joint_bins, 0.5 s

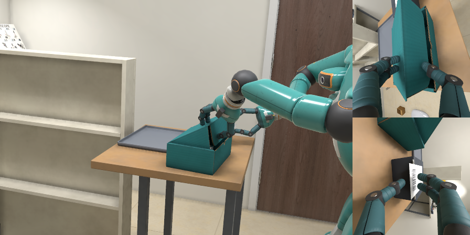R joints 59 49 -86 122 -21 -62 103, 476 -46 78, 85 40 -35, 37 4 93, 25, tips 0 -21 145, 12 21 147, -12 20 146. L joints 27 67 -17 112 -99 57 -164, 489 257 133, 46 -51 -72, -79 12 -60, 46, tips 0 31 145, 12 -30 146, -12 -34 146. Torso joints 483. Base. Camera 181 1439 447, 34 -91 -23, -93 -36 5

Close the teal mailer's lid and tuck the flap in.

128 128 128 128 128 128 128 50 128 128 128 128 128 128 128 128 128 111 125 132 135 113 107 122 61 128 128 128 128 128 128 128 128 128 128 128 128 128
